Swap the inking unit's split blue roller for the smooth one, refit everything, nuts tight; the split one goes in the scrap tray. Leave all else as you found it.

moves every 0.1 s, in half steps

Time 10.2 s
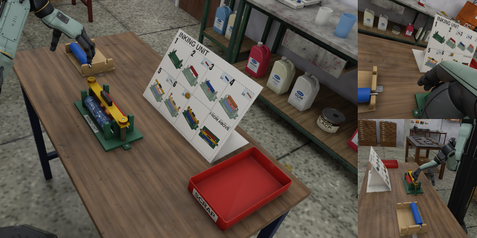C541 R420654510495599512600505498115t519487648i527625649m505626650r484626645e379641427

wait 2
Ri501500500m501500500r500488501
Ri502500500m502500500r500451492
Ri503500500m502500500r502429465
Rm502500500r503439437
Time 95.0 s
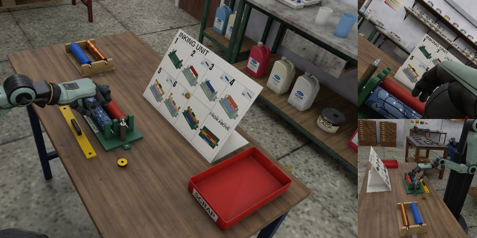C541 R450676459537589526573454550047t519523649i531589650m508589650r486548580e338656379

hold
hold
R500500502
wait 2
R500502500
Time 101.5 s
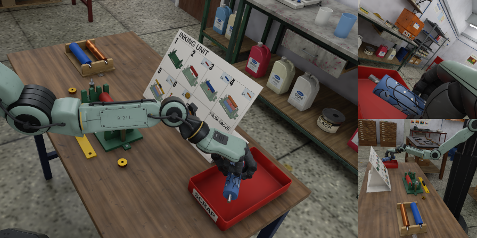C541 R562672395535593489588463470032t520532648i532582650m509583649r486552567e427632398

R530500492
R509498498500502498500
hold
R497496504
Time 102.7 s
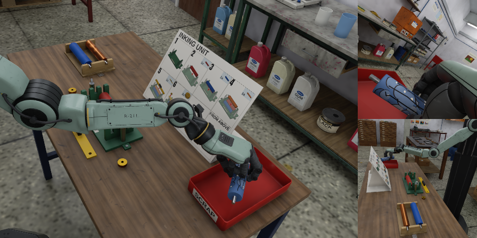C541 R565673395534593489588464468032t520532648i532582650m509583649r486552567e431628399

R493528492508502522500
R493542494508502522500
R493552496505500517500
R494546499502500509500
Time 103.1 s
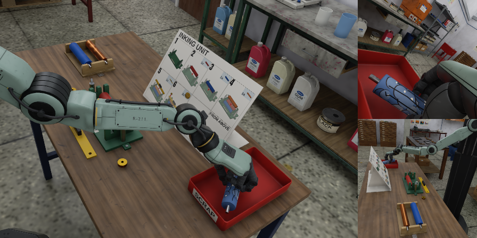C541 R563684394520598492592479466032t520532648i532582650m509583649r486552567e437622398

R498532500502500502500
R498524500
R500516500
R498508500
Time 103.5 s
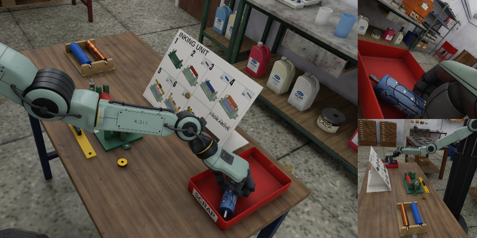C541 R563689394519598493592479466032t520532648i532582650m509583649r486552567e439619398

hold
hold
hold
R500498500
R500500500t505540484i497478493m499481493
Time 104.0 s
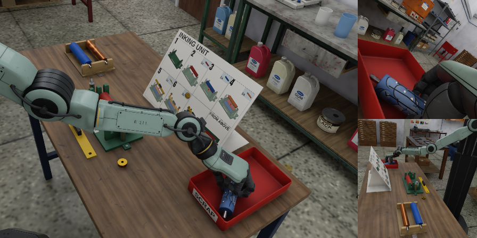C541 R563690394520598493592479466032t520532648i532582650m509583649r486552567e439619398

R500498500t502514496i499492498m500493498
Rt500499500i500501500m499500500
Rm500501500
Ri500501500
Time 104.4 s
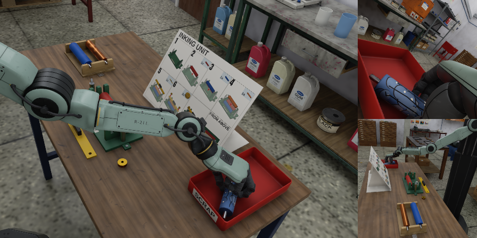C541 R563689394520598493592479466036t520529649i532584650m508584650r486552567e439619398

R500498500t500501500i500501500m500501500
Rt500499500i500502500m500503500
Rt500494500i500506500m500507500r500498503
R498494500t500492500i499507500m500507500r500497507
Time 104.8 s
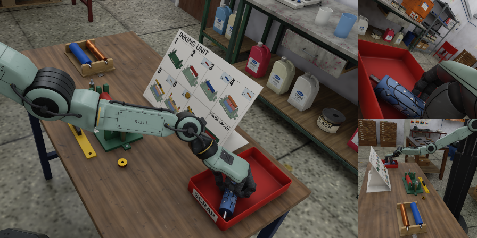C541 R563689394520598493592479466041t520527649i532587650m509588650r486552568e439618398

R498474500t500494500i499504500m500504500r500497508
R498452502t500499500i499500500m499500500r500498508
R492436509500498500500i500498500m499498500
R485428515500494498500m500497500r500500504
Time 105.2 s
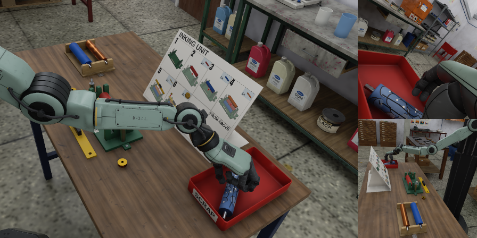C541 R562680395520598493592479467049t520522649i531590650m508591650r486548578e436623398

R474438525500490498500i500499500m500498500
R460460543501484496500
R450476555499480496500
R442482563499478494500
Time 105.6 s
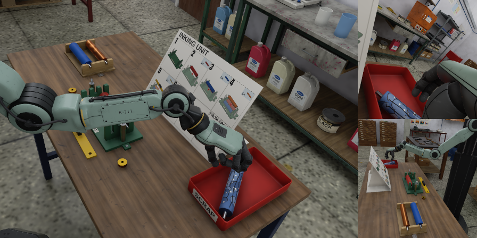C541 R554670403524597495594476477048t520523649i531589650m508589650r486548580e426633399

R431482574500474492500
R421484584500470492500
R414482590500466492500
R411480596500464492500
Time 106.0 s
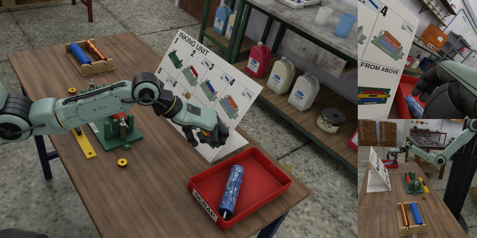C541 R538665421532595501595469498047t520523649i531589650m508589650r486548580e410644401

R411480596502464492500
R411482596502466492500
R410486598502468492500
R410488598501470494500
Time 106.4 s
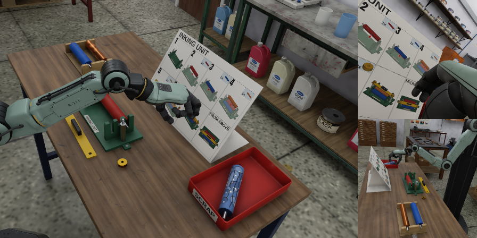C541 R518660442537592509590462521047t520523649i531589650m508589650r486548580e394652403

R410490598501474496500
R410492600501478496500
R410498600502482498500
R410500600502486498500
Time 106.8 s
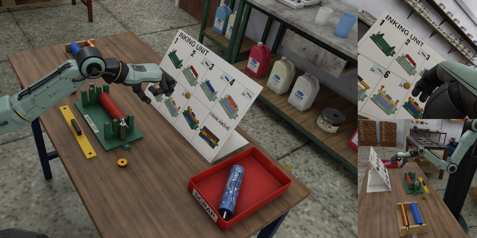C541 R498658463539591515584458536047t520523649i531589650m508589650r486548580e383655404

R410502600502488498500
R410502600502488500500
R410502598502488500500
R412502598502490500500
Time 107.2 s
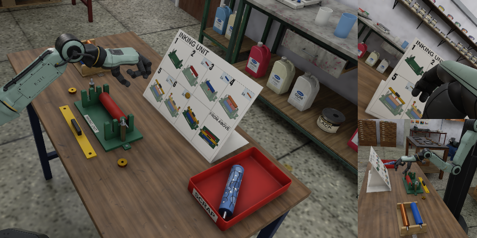C541 R478658484538590519580457542047t520523649i531589650m508589650r486548580e375656406

R410502598502490500500
R410502598502488498500
R410506598502488498500
R412510598500490500500
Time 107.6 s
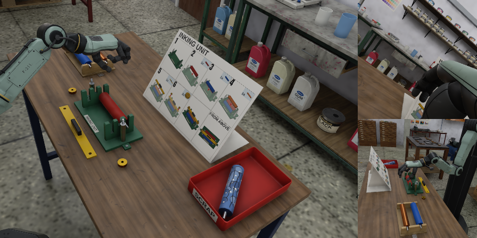C541 R458659506538590523576456548047t520523649i531589650m508589650r486548580e371656410

R414516597500494500500
R415522595502494500500
R415528593
R416532591
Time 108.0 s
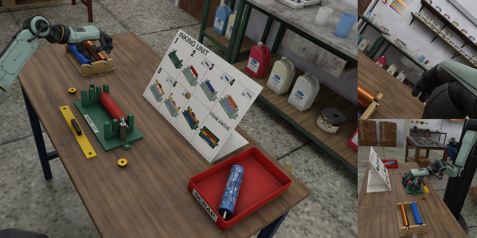C541 R439664526538589525574455550047t520523649i531589650m508589650r486548580e368655418

R416534591
R416538589
R424536582
R431532574
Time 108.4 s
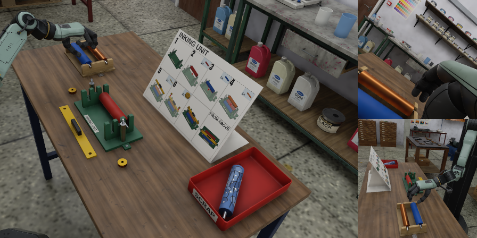C541 R421672546538589525574455550047t520523649i531589650m508589650r486548580e365651430

R447524556
R466516538
R484506519
hold
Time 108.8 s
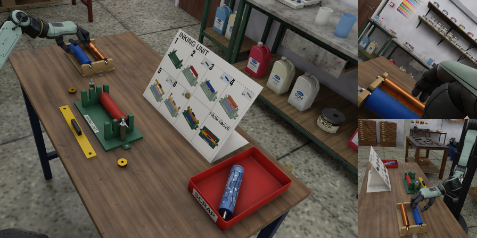C541 R413676555537589525574455550047t520523649i531589650m508589650r486548580e363649437

hold
R500500498500498500500
hold
R500500500
